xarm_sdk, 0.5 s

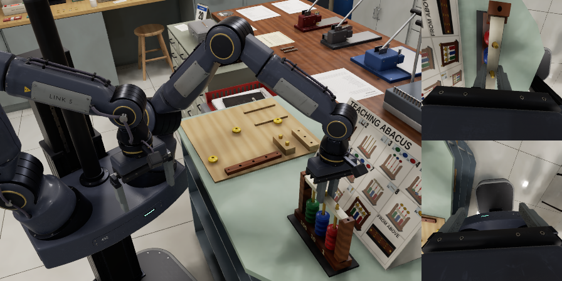R 308 16 1040, 0 0 -100, 0 -100 0, 110. L 511 403 908, -2 -7 -100, -35 -93 7, 19. Base. Camera 927 -243 1613, -67 48 -57, 63 77 -9
right.set_servo_cartesian([308.4, 15.7, 1039.5, 179.9, 0.1, 0.0])
right.set_gripper_position(850)
left.set_servo_cartesian([510.6, 402.6, 908.0, 175.7, -0.2, -20.6])
left.set_gripper_position(150)
base.move(0.0, 0.0, 0.0)

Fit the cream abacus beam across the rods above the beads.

right.set_servo_cartesian([308.4, 16.0, 1039.5, 180.0, 0.0, 0.0])
left.set_servo_cartesian([510.0, 402.3, 882.1, 179.9, -0.2, -20.9])
left.set_gripper_position(0)
